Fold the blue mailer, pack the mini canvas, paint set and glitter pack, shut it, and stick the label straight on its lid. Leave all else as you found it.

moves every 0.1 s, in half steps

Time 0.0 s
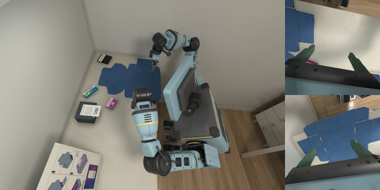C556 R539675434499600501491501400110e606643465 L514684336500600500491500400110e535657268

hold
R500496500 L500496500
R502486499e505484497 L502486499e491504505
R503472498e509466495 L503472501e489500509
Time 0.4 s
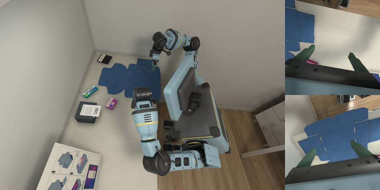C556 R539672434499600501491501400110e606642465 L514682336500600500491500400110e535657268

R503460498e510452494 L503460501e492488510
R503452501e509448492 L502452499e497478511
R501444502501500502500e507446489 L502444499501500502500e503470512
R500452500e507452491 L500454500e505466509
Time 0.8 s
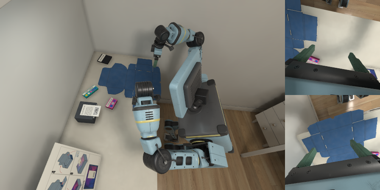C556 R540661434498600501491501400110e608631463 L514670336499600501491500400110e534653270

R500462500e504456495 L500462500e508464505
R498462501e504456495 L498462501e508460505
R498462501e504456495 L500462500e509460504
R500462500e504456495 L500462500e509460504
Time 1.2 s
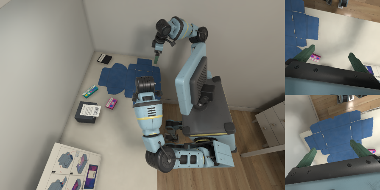C556 R540653434499600501491501400110e609621462 L514662336499600500491500400110e536644271

R500460500e502458496 L500460500e509458504
R500458500e501458495 L500458500e508458505
R498462501e502458496 L498462501e507460503
R499462498e502458496 L497462499e507460503
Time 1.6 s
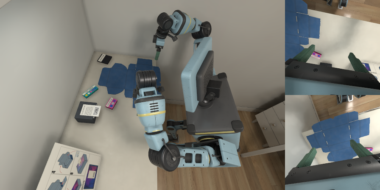C556 R540644434498600501491501400110e610612461 L514654337499600500491500400110e538636272

R497460499e501458495 L497460499e508458505
R500462500e501460495 L500462500e508460505
R498464501e501462497 L500464500e507462503
R498464501e501460497 L500464500499500498500e507462503
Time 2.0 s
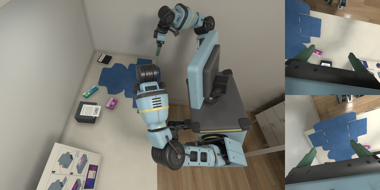C556 R539636434499600501491501400110e610603460 L514645336499600500491500400110e539627272

R498468501499500498500e499462498 L498470501e505464501
R498480501e498472501 L498480501e502474499
R497494499
hold
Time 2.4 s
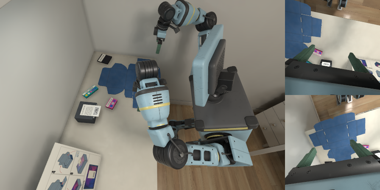C556 R539633434499600501491501400110e609597460 L514642337500600500491500400110e540621273

L500500500
hold
hold
hold
B504505502
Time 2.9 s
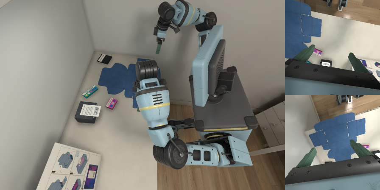C556 R539633434499600501491501400110e609597460 L514642337500600500491500400110e540622273

B510512505
B517521508
R494500494 B522527510
B524530511
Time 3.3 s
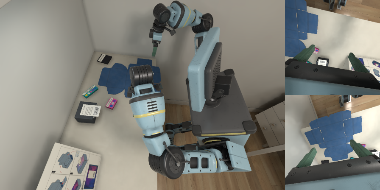C556 R530633425499600501493501400110e600597452 L507642327500600500493500400110e534622263

B524530512
B521527511
B516521508
B510512505
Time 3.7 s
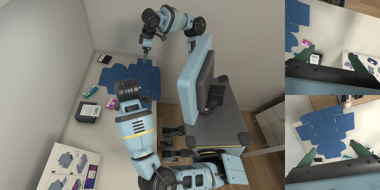C556 R517633410500600501496501400110e586597440 L497642311500600500496500400110e527622249

hold
hold
hold
hold
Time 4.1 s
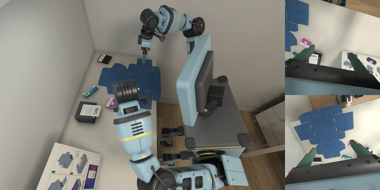C556 R516633409499600501496501400110e585597439 L496642311500600500496500400110e526622248

hold
hold
L500500500
hold
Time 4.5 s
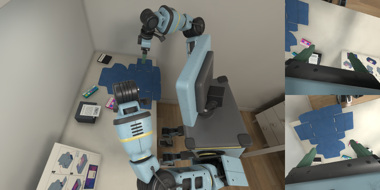C556 R516633409499600501496501400110e585597439 L496642311500600500496500400110e526622248

hold
hold
E506511
E519534
E531556
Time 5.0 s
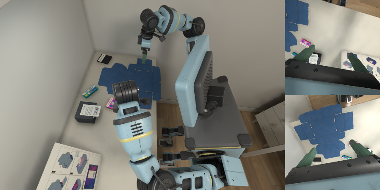C556 R516633409499600501496501400110e585597439 L496642310500600500496500400110e526622248

E535563
E526547
hold
hold
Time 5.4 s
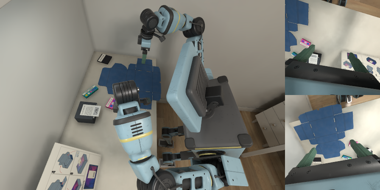C556 R516633409499600501496501400110e585597439 L496642310500600500496500400110e526622248

hold
hold
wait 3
R501500502
R501500504500502500500
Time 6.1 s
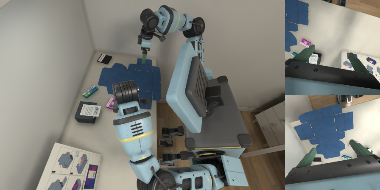C556 R516633409499600501496501400110e585597439 L496642310500600500496500400110e526622248

R503498509499504503500
R503496516499504504500
R505496521499506504500e520502508
R507496525498508505500e524502509
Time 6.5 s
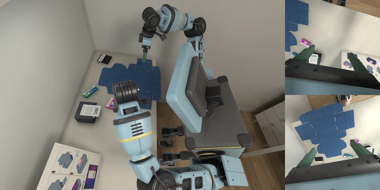C556 R517632413496600500492500400110e588598440 L496642310500600500496500400110e526622248

R510496528496508508500e528504514
R512496534496510508500e531508517
R513498538497512510500e534512518
R513500542497512510500e536514519
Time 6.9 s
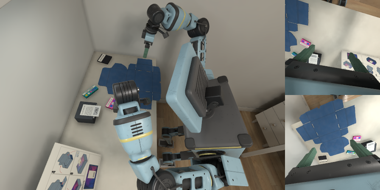C556 R520632420490599498485496401110e594600444 L496642310500600500496500400110e526622248

R515500543495512510500e539516520
R516502545493514511500e542520523
R518506547491514511500e543526525
R519508548491514511500e543530525
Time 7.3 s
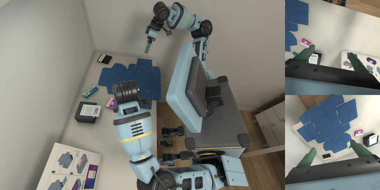C556 R523632429482598494476490403110e603604449 L496642310500600500496500400110e526622248

R518512547491514511500e541534526
R516516545489514512500e541536526
R514520542488512513500e538540525
R513524538487510511500e534546526
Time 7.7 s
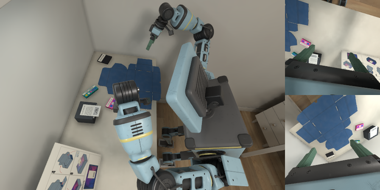C556 R527636440471595487468478408110e612612454 L496642310500600500496500400110e526622248

R509528533487510511500e530550526
R505532526487508511500e526554525
R500534519485506512500e521558524
R496534512485504512500
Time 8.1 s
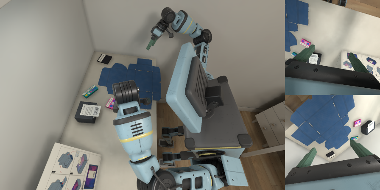C556 R528642445463591480465467412110e618624460 L496642310500600500496500400110e526622248

R489536506485502512500
R484536497485500512500e501560521
R478534486485498512500e495564521
R475532477487496511500e485558518
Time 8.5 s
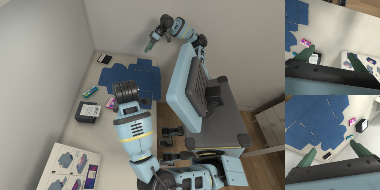C556 R524650444454583468470452418110e618637465 L496642310500600500496500400110e526622248

R471532470489492510500e480554515
R468532462493484511500e467552514
R467532454498480511500e462548511
R466528446500478511500e456542509
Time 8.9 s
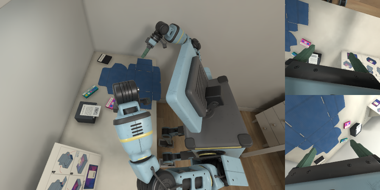C556 R517657435452578459484447417110e612649468 L496642310500600500496500400110e526622248

R466522440501476510500e451532506
R467516435504476511500e449524505
R468512433506476513500e448520501
R469508430508474512500e446516498
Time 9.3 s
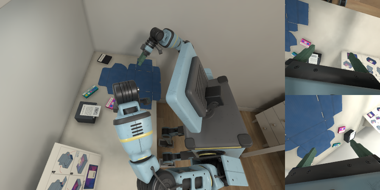C556 R510661421454576454504449414110e601655468 L496642310500600500496500400110e526622248

R473502429508474512500e446504496 Le500496500
R478500429510476511500e449496494 Le502498499
R481496428513476512500e448492491
R484496429515476512500e450486490 Le502498499
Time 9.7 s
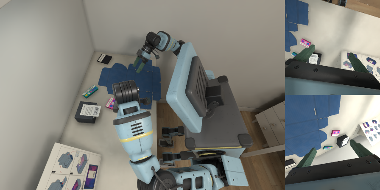C556 R505660406456576452524458412110e589655467 L496642310500600500496500400110e526621248

R487496437515478512500e457480487
R490494440515478512500e460480488
R494494445515480512500e463472485
R496496451517482511500e468474488
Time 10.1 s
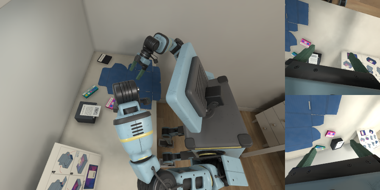C556 R503659394457578454540471413110e580650465 L496642310500600500496500400110e526621248

R497494454517484511500e470474487
R498496458516484509500e475472488
R498496465514486510500e481470488
R500496470513488508500e486472490
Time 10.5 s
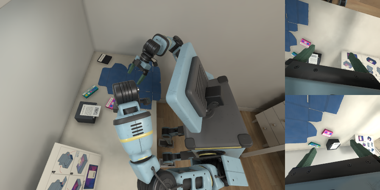C556 R503659385456580458552484416110e575644462 L496642310500600500496500400110e526621248

R502498474513490506500e489474491
R501498478511490507500e488478489
R500498483511492507500e490480491
R500500487510494505500e493480492
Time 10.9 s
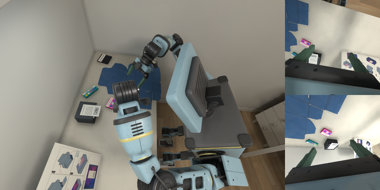C556 R503658381455581462557494418110e572638459 L496642310500600500496500400110e526621248

R500500489510494503500e494484494
R502502493508494504500e496490495
R501504497505496502500
R499500498504498501500
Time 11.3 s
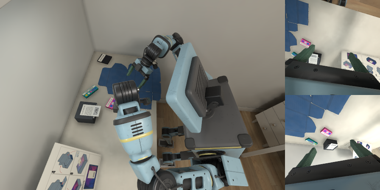C556 R503659379455582465560499420110e571636458 L496642310500600500496500400110e526621248

R499500498503498501500
hold
hold
R496502501500500500466 L499504504
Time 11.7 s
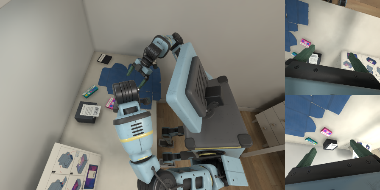C556 R503659379454582465561500421110e571636458 L496642310500600500496500400110e526621248

R474512505 L490518520502504506500e500498506
R444526511e474520492 L478538541502506512500e505486513
R415540517501502502500e462524488 L467558562502508518500e500494525
R395550522499502504500e457520481 L457572576503512522500e489514536
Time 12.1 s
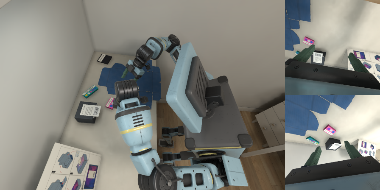C556 R489665382454582466561501420076e566639456 L491651321490600502491501400110e526620251

R385554521499500504500e452518477 L454582586506514523500e482530546
R381556522501500504500e447516470 L452582589507514525500
R381556522502502506500 L452582589505514528500
R381554522 L452582589505514528500e482552557
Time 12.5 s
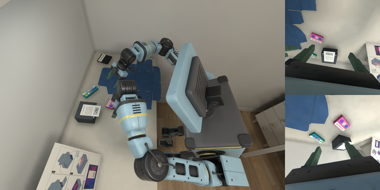C556 R464677387452581466560503420076e554643450 L481669339472596507481501402110e523627262

R379556523500500506500 L453584590507514527500
R379556523 L451584591507514525500
R386552520502502506500 L454578586505512526500
R394548518e441524427 L458574580506512523500
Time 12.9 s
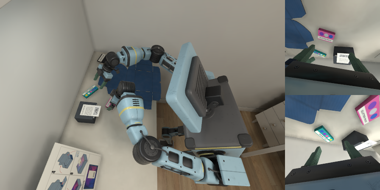C556 R442687391450580467560505420076e540650438 L472685356458590513472501404110e521638276

R408540515 L466562567505510521500
R424532514499502504500 L472550554504508518500
R455520509 L482532534503506509500
R482504504501500504500 L492512513501502504500
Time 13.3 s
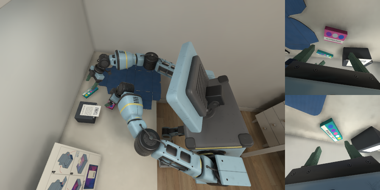C556 R426694394448579467560506420076e531655423 L466696368449584518466500406110e522645285

L498500501501500502500
hold
hold
hold
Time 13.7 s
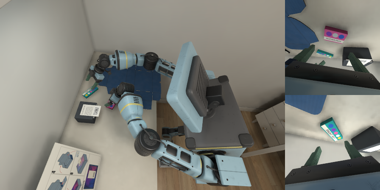C556 R426694394447578467560507420076e531654423 L466695368449584518466500406110e522645286

R501522497 L504524499
R502546495500498500500 L506546498
R503560497 L504558499500502500500
R501556497 L500556500
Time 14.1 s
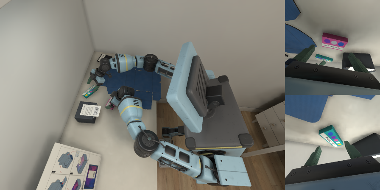C556 R426704393448579467561507421076e531659424 L467705367449584519465500406110e521649285

R500546500 L500548500
R500536500 L503536501
R500522500 L502522499
R500510500500500500460 L500510500500500500461
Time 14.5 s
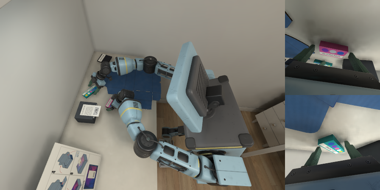C556 R426710393448578467561507421076e531663423 L467712367449584519465500406110e521653285

R500502500
hold
L501500502
hold
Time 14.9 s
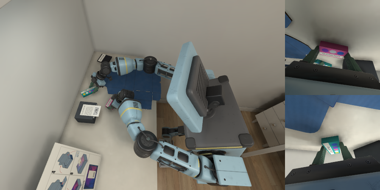C556 R426710393448578467561507421045e531663423 L467712368449584519465500406079e521654285

L500500500
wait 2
L499496498500500500490
L501476496
R502498499 L506454485
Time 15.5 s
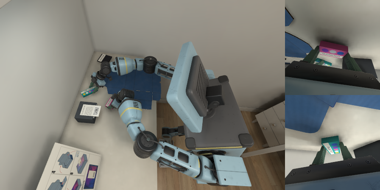C556 R426710393448578467561507421045e531663423 L467708367449584519465500406078e521652285

R506474498e504480511 L517452452500504500500
R515450495e510464524 L526464417500508500500
R537446485500502500500 L529480405500508500500
R562462476500506500500 L529492412499506498500
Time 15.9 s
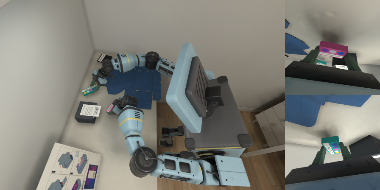C556 R432702391447579468560507420045e533657429 L472702350449583522461500408078e518646266

R579474472500506500500 L529502414499506498500
R592480466500506500500 L530504405499508498500
R604486458499508498500e548470553 L533504393500508500500
R613490454499508498500e549474549 L535502386500510500500
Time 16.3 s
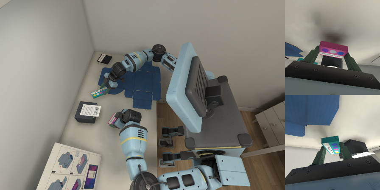C556 R453698383445579471555507417045e544651442 L479702329451583525455500410078e519644244

R615490454500508500500e545482539 L536502386499510498500
R609492443500508500500e527484522 L538504383499510498500
R602494427499508498500 L539504381499510498500
R579498405499510498500 L539504381499510498500e569500387
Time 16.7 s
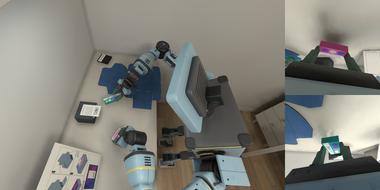C556 R475697369444579474549507413045e550647447 L487702304453584528449500414078e529644218

R554502388500510500500 L537504381497508499500
R533504376500508500500e429486417 L537502381498508501500
R522508374500508500500 L538502383500510500500
R519508373500508500500 L537504386499510498500
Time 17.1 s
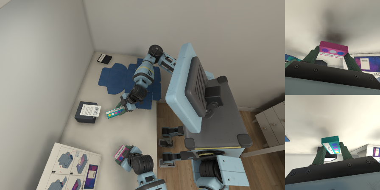C556 R482698343442579478543507410045e536645431 L495702279455584531443500418078e549647194

R519508373500508500500e437496380 L533502395500508500500
R519508373500508500500e447498377 L529502412500506500500
R519508373499508503500e455504372 L521500433500506500500
R521508376498508501500e468504371 L511500464
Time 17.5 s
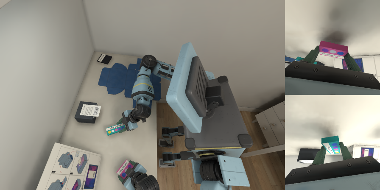C556 R486700315441579482537507408044e524645405 L501703262456584533439500421078e569652182

R519508383500508500500e482502375
R515506404500506500500
R513504428498504501500
R508502461498502501500 L500500500
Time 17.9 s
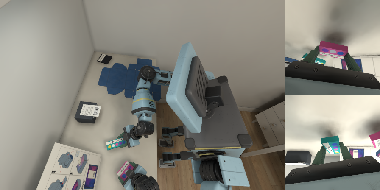C556 R489701297440579484533506406044e522647382 L501703262457584533439500421078e570652181

R502500487
hold
hold
R501520502 L500520500
R501538502 L500540500
